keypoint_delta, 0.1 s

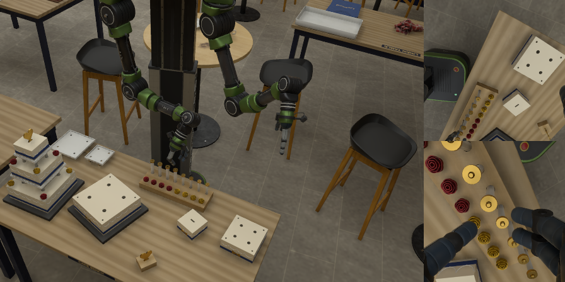R -63 1388 1421, 0 100 0, 73 0 69, 33, tips 0 -25 145, 12 25 146, -12 25 146. L 372 1099 1286, 0 100 0, -6 0 -100, 126, tips 0 75 145, 12 -74 147, -12 -74 147. Base. Camera 2293, 5 66 75, 100 -7 0

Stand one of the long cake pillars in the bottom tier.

R497507499496500497502500504t500500500i500500500m500500500 L500500500
